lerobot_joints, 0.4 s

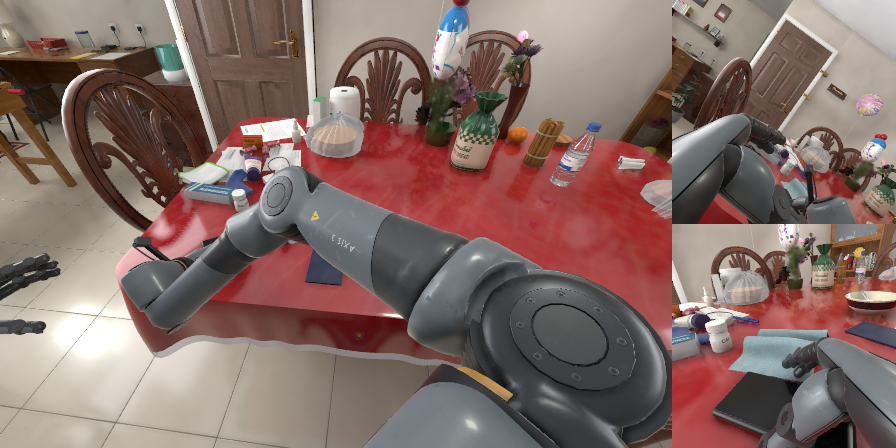R joints 87 17 -117 69 61 -89 -167, 693 -113 17, 65 -18 -74, -16 -98 9, 96, tips 19 -13 122, 29 106 123, 6 107 125, -13 38 59. L joints 21 31 4 90 108 -64 9, 617 162 183, -17 -97 -18, -95 21 -22, 96, tips 17 13 122, 29 -106 123, 6 -107 125, -18 -107 121. Torso joints 574. Head -38 42. Camera 116 -52 566, 58 -46 -67, -62 -78 0
{"right_j1.pos": 86.8, "right_j2.pos": 17.2, "right_j3.pos": -116.9, "right_j4.pos": 69.1, "right_j5.pos": 60.7, "right_j6.pos": -89.3, "right_j7.pos": -166.5, "right_grip.pos": 100, "right_thumb_x.pos": 19.3, "right_thumb_y.pos": -12.6, "right_thumb_z.pos": 121.7, "right_index_x.pos": 29.1, "right_index_y.pos": 106.2, "right_index_z.pos": 123.3, "right_middle_x.pos": 5.6, "right_middle_y.pos": 106.9, "right_middle_z.pos": 124.5, "right_ring_x.pos": -13.0, "right_ring_y.pos": 37.6, "right_ring_z.pos": 59.3, "left_j1.pos": 21.0, "left_j2.pos": 31.1, "left_j3.pos": 3.7, "left_j4.pos": 90.4, "left_j5.pos": 108.5, "left_j6.pos": -63.5, "left_j7.pos": 9.1, "left_grip.pos": 100, "left_thumb_x.pos": 16.8, "left_thumb_y.pos": 12.6, "left_thumb_z.pos": 122.0, "left_index_x.pos": 29.1, "left_index_y.pos": -106.0, "left_index_z.pos": 123.5, "left_middle_x.pos": 5.6, "left_middle_y.pos": -106.9, "left_middle_z.pos": 124.6, "left_ring_x.pos": -18.0, "left_ring_y.pos": -107.0, "left_ring_z.pos": 121.0, "t1.pos": 574.2, "pan.pos": -38.5, "tilt.pos": 41.9}

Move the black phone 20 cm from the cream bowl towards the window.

{"right_j1.pos": 86.8, "right_j2.pos": 17.1, "right_j3.pos": -116.9, "right_j4.pos": 69.0, "right_j5.pos": 60.7, "right_j6.pos": -89.3, "right_j7.pos": -166.6, "right_grip.pos": 96, "right_thumb_x.pos": 18.3, "right_thumb_y.pos": -9.1, "right_thumb_z.pos": 123.1, "right_index_x.pos": 29.1, "right_index_y.pos": 106.8, "right_index_z.pos": 123.6, "right_middle_x.pos": 5.6, "right_middle_y.pos": 91.1, "right_middle_z.pos": 125.7, "right_ring_x.pos": -12.7, "right_ring_y.pos": 37.5, "right_ring_z.pos": 59.6, "left_j1.pos": 21.1, "left_j2.pos": 31.1, "left_j3.pos": 3.7, "left_j4.pos": 90.3, "left_j5.pos": 108.5, "left_j6.pos": -63.6, "left_j7.pos": 9.1, "left_grip.pos": 100, "left_thumb_x.pos": 16.8, "left_thumb_y.pos": 12.6, "left_thumb_z.pos": 122.0, "left_index_x.pos": 29.1, "left_index_y.pos": -105.9, "left_index_z.pos": 123.5, "left_middle_x.pos": 5.6, "left_middle_y.pos": -106.9, "left_middle_z.pos": 124.6, "left_ring_x.pos": -18.0, "left_ring_y.pos": -107.0, "left_ring_z.pos": 121.0, "t1.pos": 574.2, "pan.pos": -38.5, "tilt.pos": 41.9}
